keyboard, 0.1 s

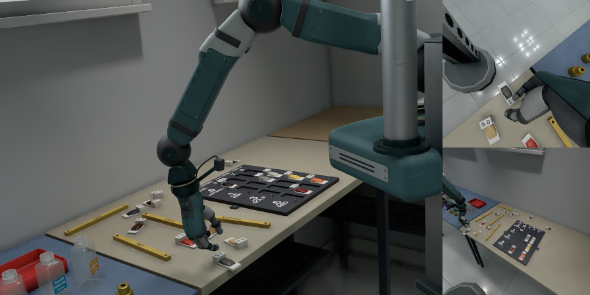R -68 520 1115, 43 75 50, -29 64 -72, 13, tips 15 27 125, 16 67 125, 6 43 74. Base. Camera 582, -3 26 96, 99 11 0

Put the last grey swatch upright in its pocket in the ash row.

> i1 e9 j3
